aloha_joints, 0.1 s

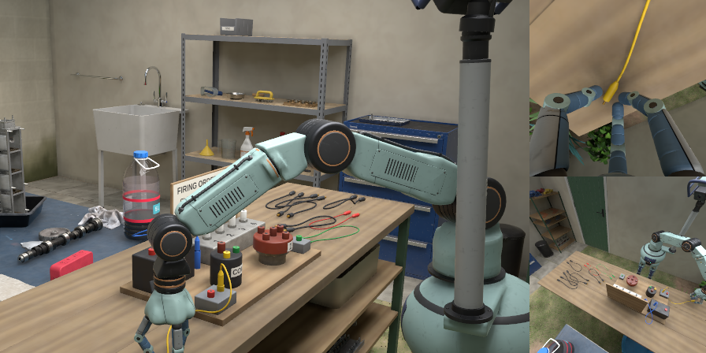R joints -50 61 60 -5 56 -157, 412 505 874, 0 0 -100, -87 -49 0, 20, tips 0 -34 146, 9 5 147, -8 5 147. Torso joints 311. Base. Camera -249 1279 1491, 50 -83 -24, -85 -52 3
[-0.872, 1.061, 1.049, -0.084, 0.979, -2.740, 0.14, 0.000, -0.034, 0.146, 0.009, 0.005, 0.147, -0.008, 0.005, 0.147, 0.311, 0.000, 0.000, 0.000]

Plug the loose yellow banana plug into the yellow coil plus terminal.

[-0.870, 1.083, 1.046, -0.092, 0.962, -2.743, 0.14, 0.000, -0.034, 0.146, 0.009, 0.005, 0.147, -0.009, 0.005, 0.147, 0.311, 0.000, 0.000, 0.000]
